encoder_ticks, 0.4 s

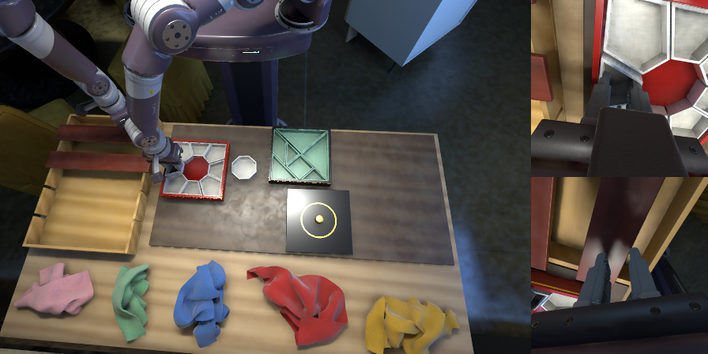R joints 35 24 63 101 3 -8 -160, 241 -320 889, -1 0 -100, -85 -53 1, 26. L joints -51 73 9 70 0 28 -130, 359 -180 855, 0 0 -100, 2 100 0, 24. Torso joints 844. Base. Camera 664 157 1645, -34 -5 -94, -7 100 -3
2449,2317,2770,3194,2085,1960,222,26,1468,2876,2156,2841,2048,2365,570,24,844,0,0,2048

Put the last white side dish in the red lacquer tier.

2449,2317,2770,3194,2085,1960,222,26,1466,2900,2155,2820,2038,2360,581,14,844,0,0,2048
